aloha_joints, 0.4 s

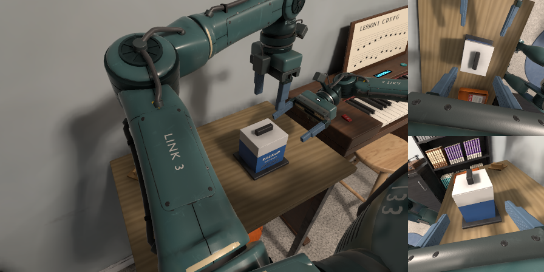R joints 72 46 -86 78 -27 66 -94, 491 -107 99, -17 92 -34, 98 18 0, 110. L joints 111 9 -94 77 110 -94 168, 472 -11 237, 1 0 -100, -98 -18 -1, 70. Torso joints 332. Base. Camera 60 250 553, 72 -15 -68, -28 -96 -8
[1.941, 0.158, -1.647, 1.338, 1.923, -1.635, 2.932, 0.64, 1.250, 0.805, -1.506, 1.354, -0.474, 1.148, -1.647, 1.00, 0.332, 0.000, 0.000, 0.000]

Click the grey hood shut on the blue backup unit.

done
